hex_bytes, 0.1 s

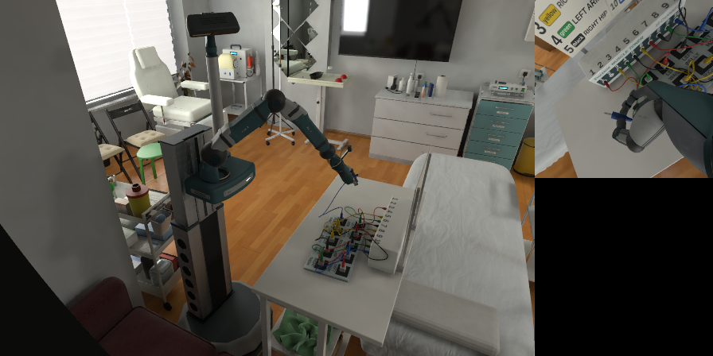R 413 854 1495, 58 48 66, 19 71 -68, 1, tips 18 34 107, 21 55 108, 6 45 62. Base. Camera 1915, -1 49 87, 100 3 0

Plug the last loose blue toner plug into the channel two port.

86B7F98007C785C8AEFFF800800800800800800800800800800800800
